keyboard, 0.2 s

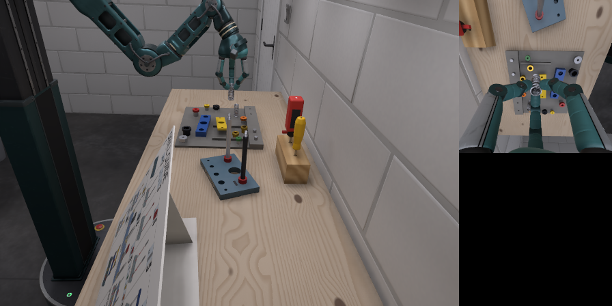R 19 320 999, 1 100 1, -88 0 48, 16, tips 0 -15 152, 14 8 152, -14 8 152. Base. Camera 547, 2 51 86, 100 -4 0

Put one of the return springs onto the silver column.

> a2 r17 s53 e8 x15
